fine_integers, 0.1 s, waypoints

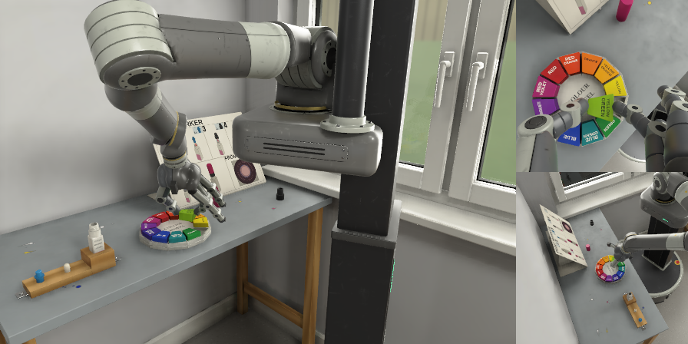R 402 -60 85, 9 -38 -92, -95 -30 3, 37, tips 0 -33 175, 30 95 177, 0 27 177, -30 101 174. Camera -166 835 541, 35 -88 -31, -93 -37 1
40166,-5984,8518,23042,-16766,4426,3659,0,-3324,17540,3034,9453,17667,0,2666,17712,-3034,10087,17415

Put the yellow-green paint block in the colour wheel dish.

37416,-6647,6718,20897,-18168,4621,2242,0,-2384,17274,3034,9443,17674,0,1305,17313,-3034,10099,17408
